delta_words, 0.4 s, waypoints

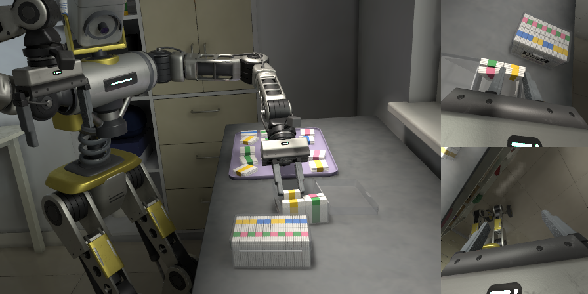R -312 210 770, 0 100 0, -57 0 -82, 110. L 126 438 924, 3 71 -70, -100 0 -4, 37. Base. Camera 518, -3 33 94, 100 8 0

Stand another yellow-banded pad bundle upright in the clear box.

L right 0 open 21 B500500500
